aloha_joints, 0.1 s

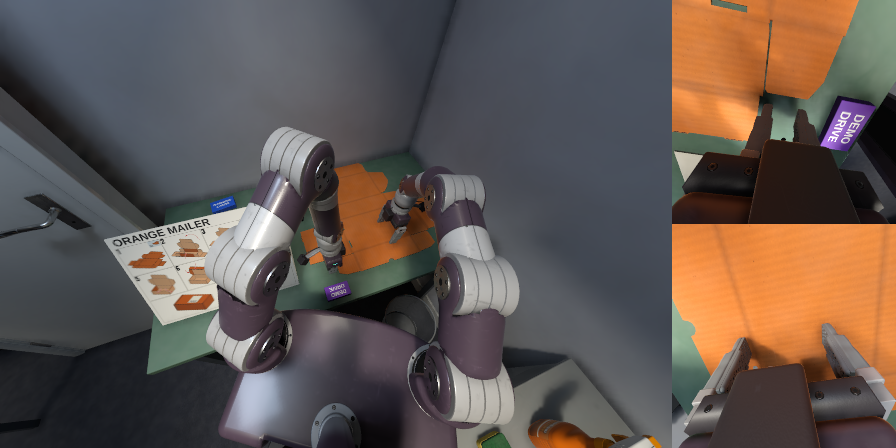R joints -9 51 20 67 13 47 -121, 527 -81 797, -9 15 -98, 86 51 0, 93. L joints -18 27 21 124 1 7 -42, 333 98 807, 1 -1 -100, -86 -51 -1, 30. Torso joints 648. Base. Head 12 54. Camera 10 15 1514, 57 12 -81, 20 -98 0
[-0.320, 0.471, 0.361, 2.169, 0.011, 0.127, -0.729, 0.32, -0.149, 0.883, 0.347, 1.167, 0.226, 0.824, -2.113, 0.99, 0.648, 0.000, 0.000, 0.000, 0.202, 0.949]

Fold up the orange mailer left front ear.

[-0.320, 0.513, 0.382, 2.145, -0.017, 0.090, -0.701, 0.32, -0.149, 0.909, 0.348, 1.153, 0.233, 0.824, -2.117, 0.99, 0.647, 0.000, 0.000, 0.001, 0.201, 0.949]
